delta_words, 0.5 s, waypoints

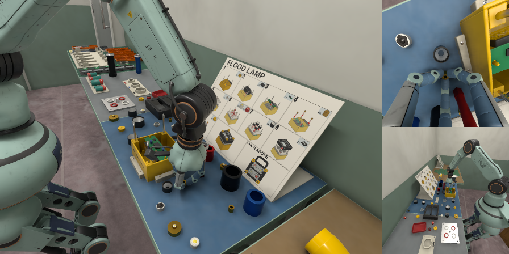R 2 442 415, -6 99 11, 33 -9 94, 8, tips 0 -12 146, 10 6 145, -11 6 146. Base. Camera 459, 3 53 84, 100 -5 0

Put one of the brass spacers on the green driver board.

R left 1 up 87 close 8t500508495i489494493m512493492 B500500500
